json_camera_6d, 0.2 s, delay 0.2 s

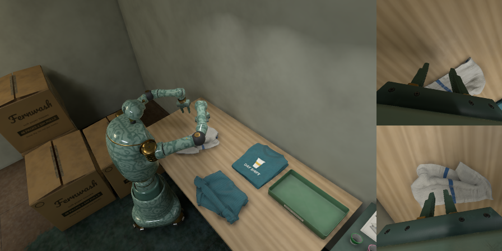R 120 11 1786, 13 73 67, -81 47 -36, 22. L -18 -122 2018, 24 70 67, 93 3 -37, 51. Base. Camera 1428, -14 -73 -67
{"right": {"position": [0.120, 0.011, 1.786], "rotation": [0.576, 0.490, -0.654, -0.806, 0.472, -0.356], "gripper": 0.022}, "left": {"position": [-0.018, -0.122, 2.018], "rotation": [0.278, -0.709, 0.648, 0.929, 0.028, -0.368], "gripper": 0.051}, "base": [0.000, 0.000, 0.000]}

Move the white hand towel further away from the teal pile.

{"right": {"position": [0.121, 0.023, 1.775], "rotation": [0.569, 0.494, -0.657, -0.811, 0.468, -0.351], "gripper": 0.022}, "left": {"position": [0.006, -0.088, 2.009], "rotation": [0.537, -0.677, 0.504, 0.795, 0.206, -0.570], "gripper": 0.051}, "base": [0.000, 0.000, 0.000]}
